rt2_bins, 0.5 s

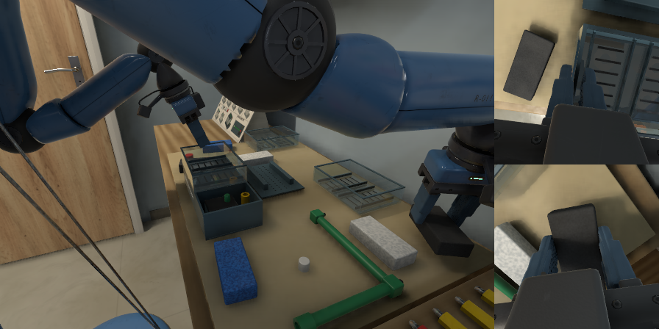R 718 -203 79, 13 21 -97, 86 -51 0, 47. L 400 204 131, 36 0 -93, 0 -100 0, 12. Base. Camera 288 -417 347, 32 85 -42, 93 -36 -2

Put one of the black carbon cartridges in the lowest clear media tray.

0 82 156 167 128 127 89 154 110 179 142 128 128 128 98 128 128 128
